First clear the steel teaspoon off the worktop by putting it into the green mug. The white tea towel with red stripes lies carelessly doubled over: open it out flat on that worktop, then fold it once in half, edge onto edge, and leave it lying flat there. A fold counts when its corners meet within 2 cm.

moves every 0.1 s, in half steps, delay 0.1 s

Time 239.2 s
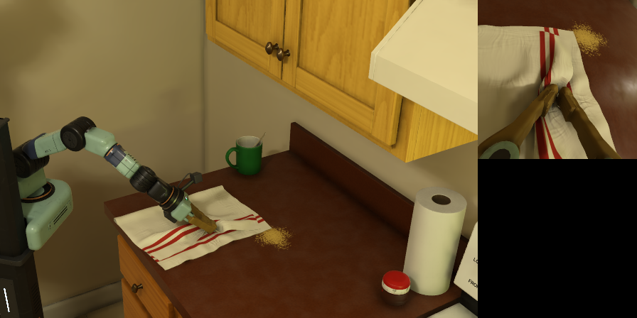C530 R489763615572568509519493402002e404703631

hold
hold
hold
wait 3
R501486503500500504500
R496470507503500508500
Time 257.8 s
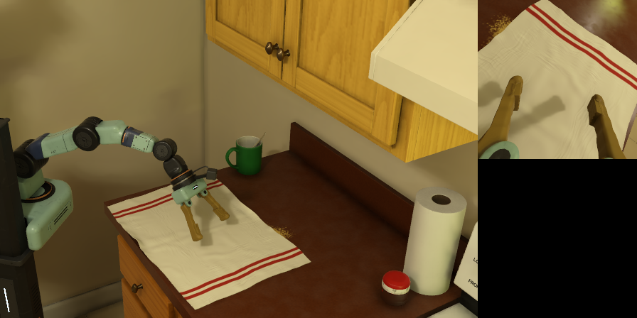C530 R487755606549580466444498417100e409706639

R473532554517488524500
R489542526511494514500
R500542509
R504526500
hold
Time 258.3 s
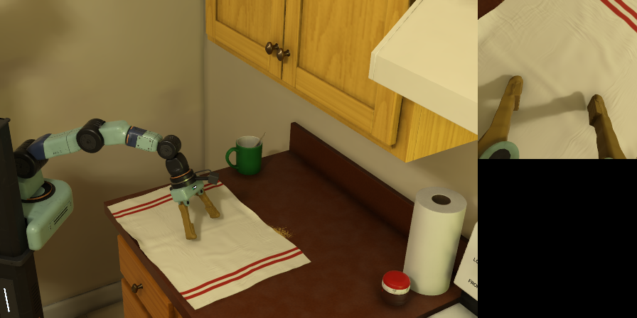C530 R483764615538590478450499413100e411709640

hold
hold
R500502500
R500504500
R500504500
R500504500
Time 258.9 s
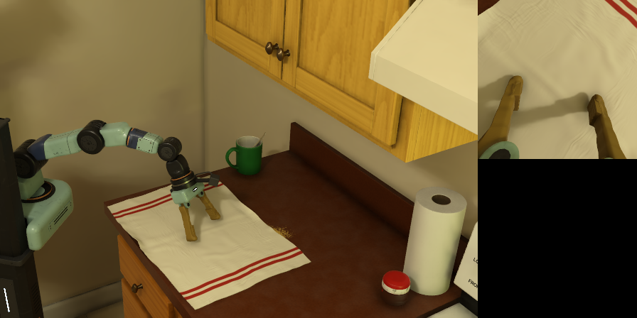C530 R483764615538590478450500413100e411709640

R494504508
R487504522
R480504537501502503500
R474504543503504504500
R474506543503504504500
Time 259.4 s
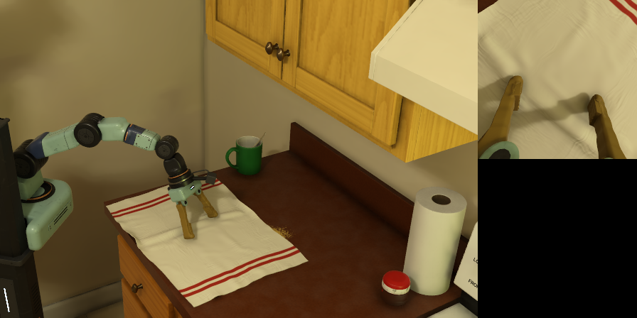C530 R480765619537590478450500414100e409704642

R477506538503502504500
R485504526503502504500
R494504513
hold
hold
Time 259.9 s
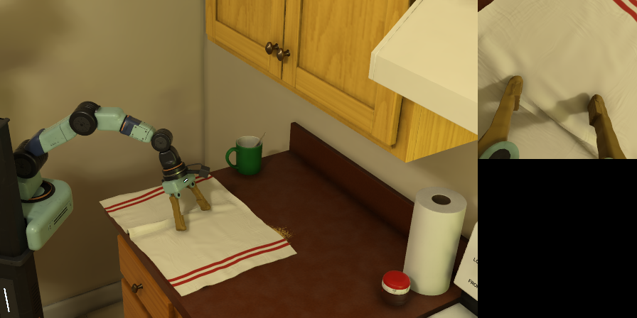C530 R476765627535591478448500415100e406699646

hold
hold
R500504500
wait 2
R499478502
R494458508
R474458530500504500500
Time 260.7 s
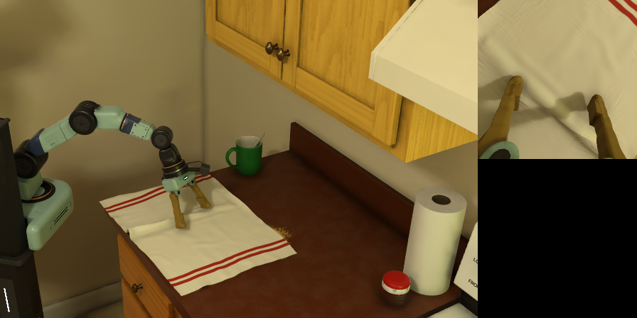C530 R476762628535591479448500415100e406699646

R452468552500508500500
R438480567502508501500
R436494571502506501500
R451514554501506503500
R470530534
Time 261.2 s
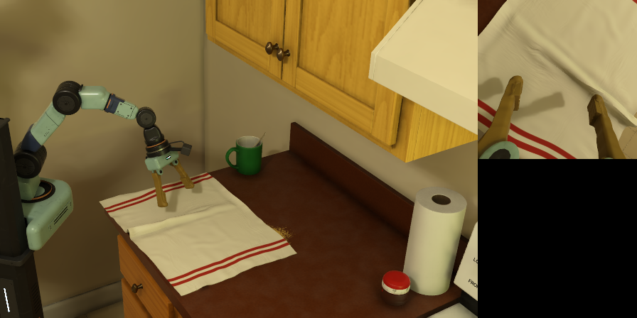C530 R462756642534591477443501418100e394688653

R486540515
R496540504
R497524501500500500500
hold
hold
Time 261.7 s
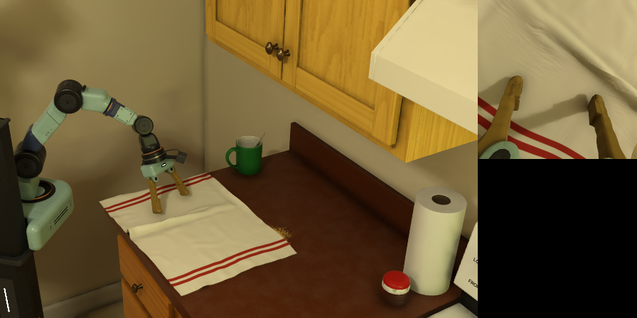C530 R459764645533591476442500419100e394688655

R500500500
hold
R500502500
R500504500
R500504500
R499504502
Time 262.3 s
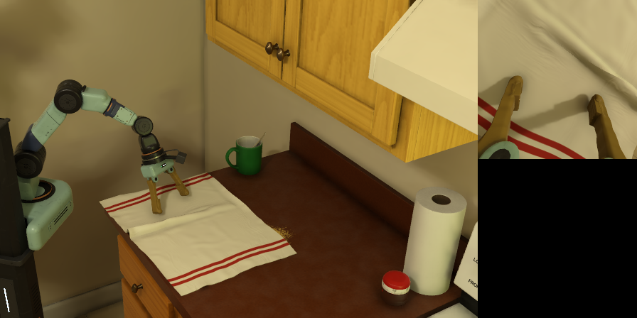C530 R459764645533591477442500419100e394688655

R496504513500506500500
R492506525500510500500
R492506530500512500500
R493504528502510501500
R496504518502506501500
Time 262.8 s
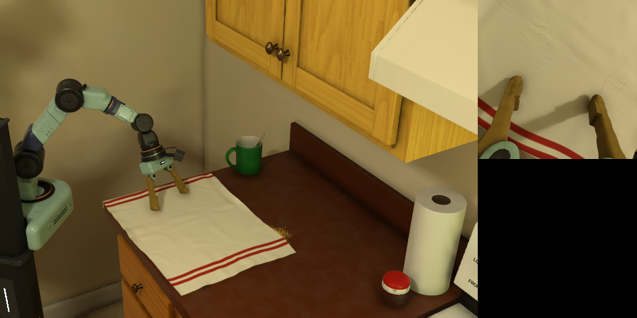C530 R457765650532591474436500423100e394688657

hold
hold
hold
hold
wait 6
R503478499500502500490
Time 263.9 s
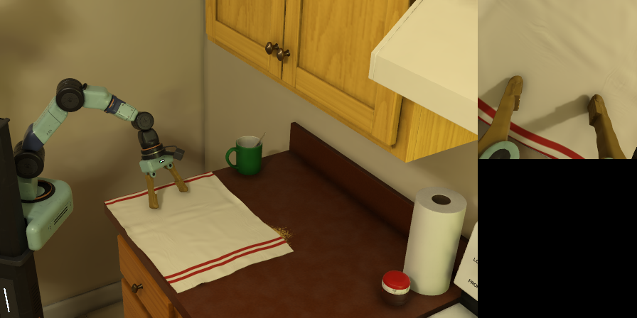C530 R457765652531591474435500424100e394688658

R506458492499502497490
R522456464494504486460
R538468432486506475460
R550482413481506471460
R556490405479504470460
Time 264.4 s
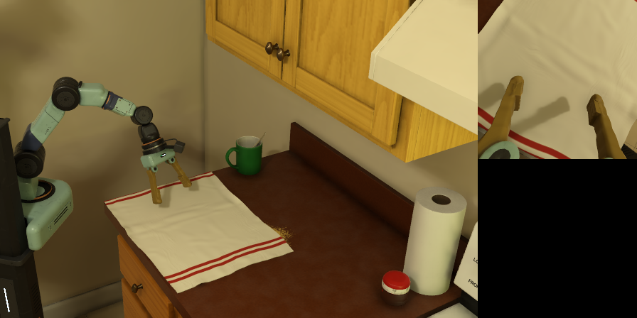C530 R462757644538587468433502426090e392686656

R557492403479504470467
R555492402478502471500
R555492402478500473500
R555492402479498474500
R557492403480496477500
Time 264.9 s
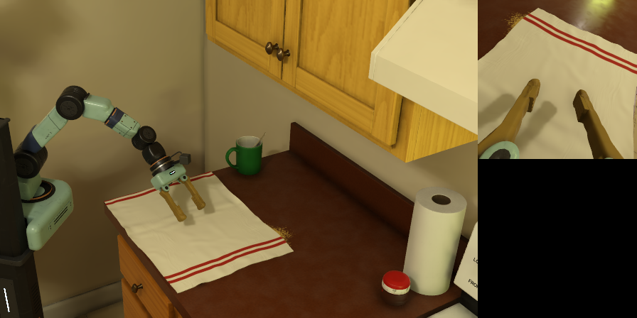C530 R476754618557567453432506427043e398690649

R557492403480496481500
R556494405479494483500
R554494404480492486500
R552496408483492489500
R548500417485492490500
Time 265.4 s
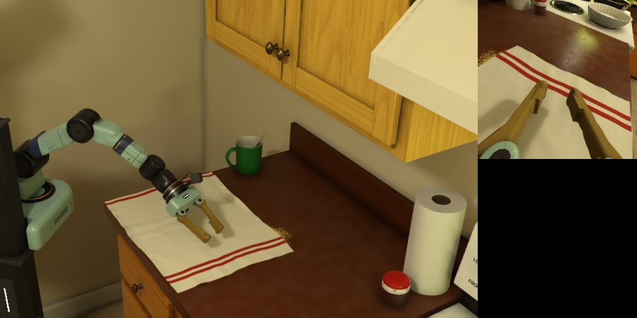C530 R491753592569548446437504422032e407702638

R536514442489494495500
R520528470
R510520489496500498500
hold
R502500501
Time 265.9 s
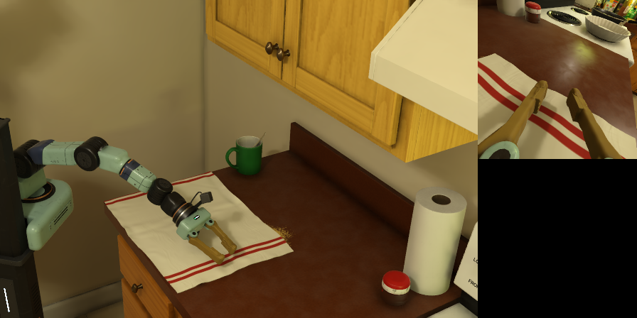C530 R499757579573541445440500420032e411717630

hold
R501504498
R503512495499500497500
R506518492496500496500
R509520491495498493500
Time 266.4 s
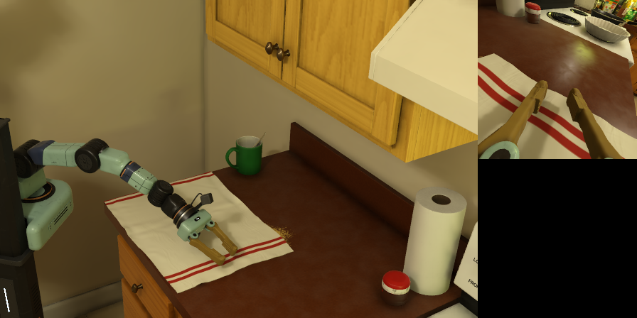C530 R499758578573540445440500420032e411718630

R508520493496498494500
R504512496497500496500
hold
hold
hold
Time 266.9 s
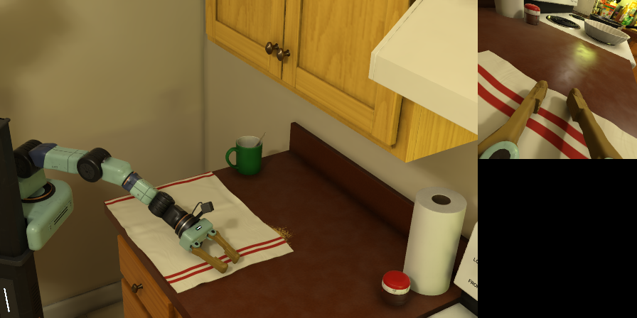C530 R501762577575535444440500420032e412724629

R499502502
R500504500
R500506500
R500508500
hold
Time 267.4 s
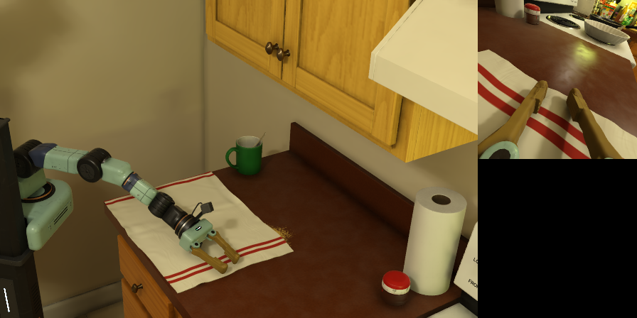C530 R500762577575535444440500420032e412724629

hold
R502508501502500501493
R503508504
R505508507502500501490
R507508508
R507508508502500501490
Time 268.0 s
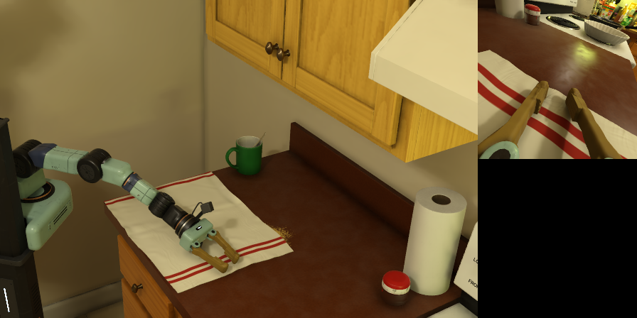C530 R501762578575535444440500420023e413725630

R507506508502500501490
R507508508502498501490
R505508507500498500496
R505506507500500500495
R507506508
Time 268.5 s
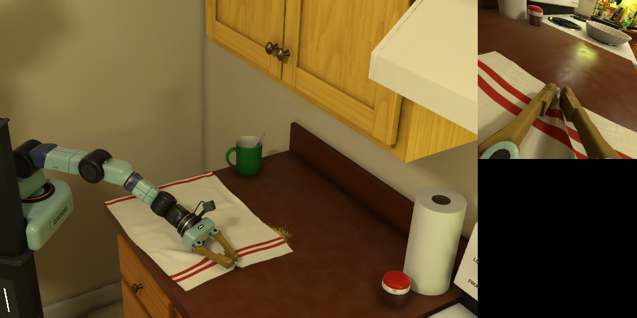C530 R502763579576534444441500420003e413726630

R506506505
hold
hold
R497478510503498504500
R492452521504498506500
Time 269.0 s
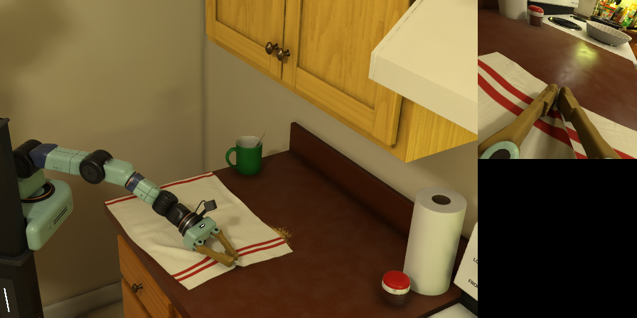C530 R502762580575535444440500420002e414726631

R484428532504498504500
R476418539503500504500
R471416546
R467420553
R463432562500498500500
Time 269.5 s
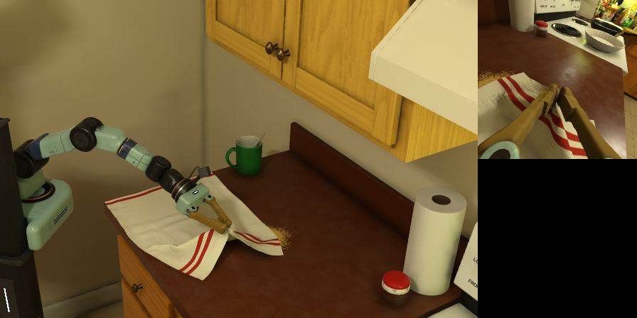C530 R497742590574538445441500419002e408706636

R458444571500496500500
R456450576500496500500
R455456578500496500500
R454466580500494500500
R452474583502492501500
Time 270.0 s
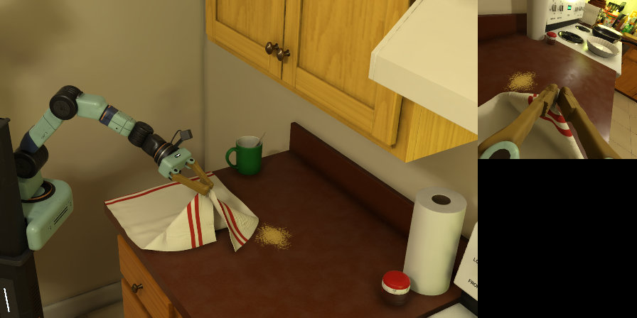C530 R485728610577538448444500417002e395688646

R451480585503490504500
R448488586504488506500
R450500587505484509500
R450510587507480512500
R452522588507478517500
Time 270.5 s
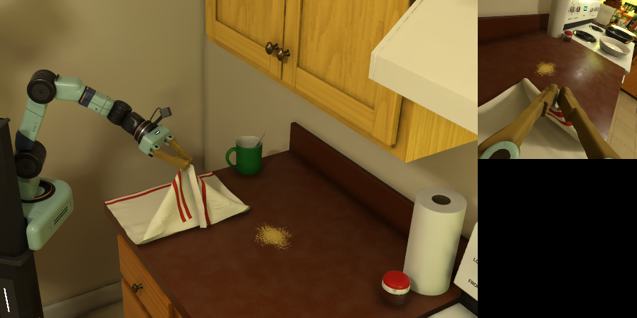C530 R471725633580543458454500411002e379680653

R452530588508478520500
R456542585508476520500
R457550582508476520500
R459560574507478521500
R464568563506480523500
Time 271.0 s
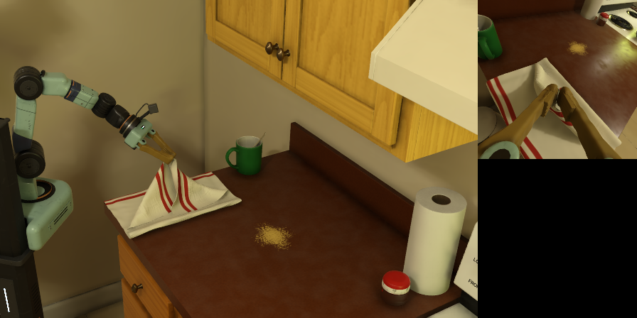C530 R459734655578558478473500404002e369678654

R474570548506484523500
R484566532506488523500
R488566523505492522500
R490564520504492520500
R491558518505494518500
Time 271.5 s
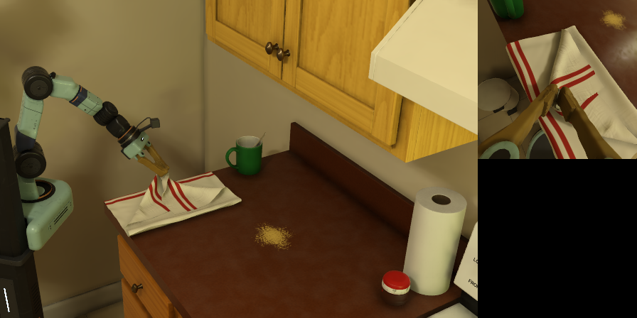C530 R453752665567573489484499401002e374679656

R490550515504496515500
R494530508502496510500
R496510503
hold
R500500500
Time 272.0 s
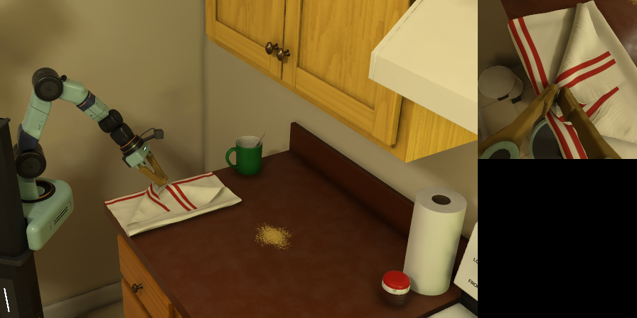C530 R452761668560579493488500401002e380681658

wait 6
R500500500500500500528
hold
hold
hold
hold
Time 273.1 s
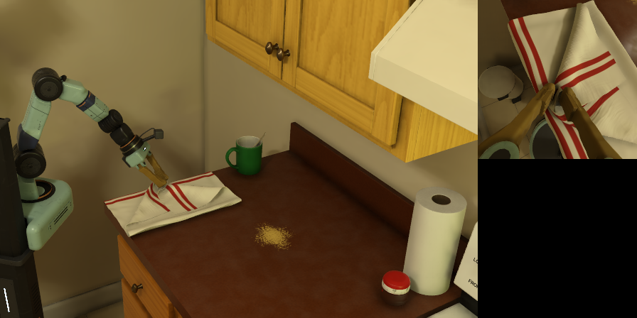C530 R452761668560579493488500401021e380681658

hold
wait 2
R497474501500500500506
R496446500500500500514
R493428501
R494424499500502500519
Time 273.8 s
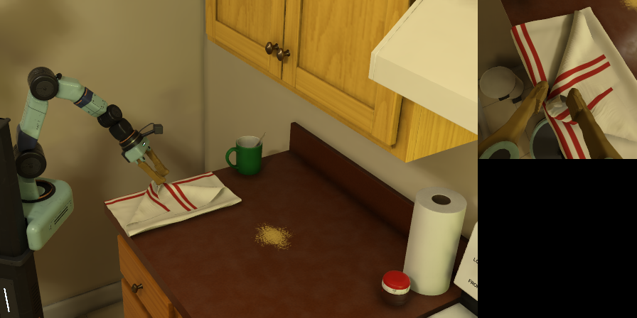C530 R451755668560579493488500401030e376680657

R504430488501510503500
R517446470502522505515
R533486443505540509500
R547524418507558512516
R554542409508566515500
